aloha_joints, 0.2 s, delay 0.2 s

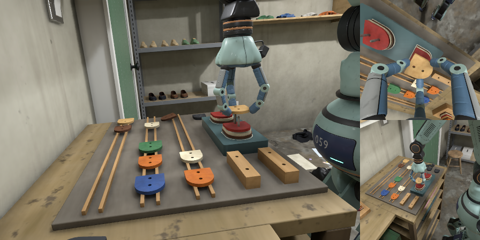R joints -8 7 128 -2 36 -80, 341 48 104, 0 0 -100, 1 100 0, 48, tips 0 -32 146, 28 16 147, -28 16 146. Torso joints 274. Base. Camera 525 537 229, -10 -96 -28, -99 12 -7
[-0.138, 0.125, 2.242, -0.039, 0.636, -1.393, 0.34, 0.000, -0.032, 0.146, 0.028, 0.016, 0.147, -0.028, 0.016, 0.146, 0.274, 0.000, 0.000, 0.000]

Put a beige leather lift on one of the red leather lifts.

[-0.137, 0.141, 2.245, -0.039, 0.617, -1.393, 0.23, 0.000, -0.016, 0.141, 0.008, 0.005, 0.138, -0.009, 0.005, 0.138, 0.274, 0.000, 0.000, 0.000]
